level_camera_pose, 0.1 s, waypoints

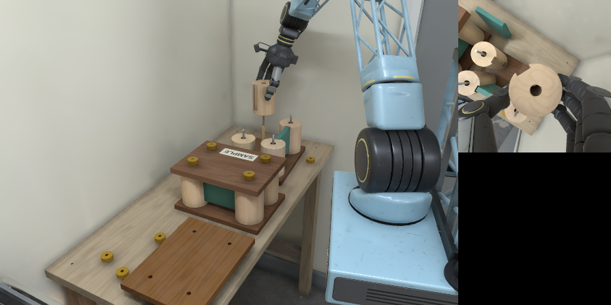R 129 506 1459, -32 95 1, -2 -2 100, 75, tips 0 -50 176, 30 46 178, 0 49 178, -30 32 177. Base. Camera 754, -1 47 88, 100 3 0
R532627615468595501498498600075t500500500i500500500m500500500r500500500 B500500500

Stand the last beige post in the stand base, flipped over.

R532627615467595501498498600061t500529494i500476496m500482498r500492498
